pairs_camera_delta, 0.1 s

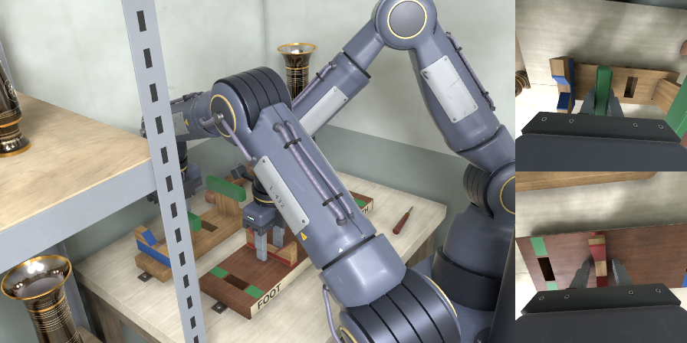R 25 155 993, 1 86 52, 64 -40 65, 42. L -164 108 1037, 6 88 47, 65 -40 65, 21. Camera 653, -6 -88 -48

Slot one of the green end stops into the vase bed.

R: position x=+0 y=+0 z=+0 | L: position x=-1 y=-11 z=-7 grip=-21
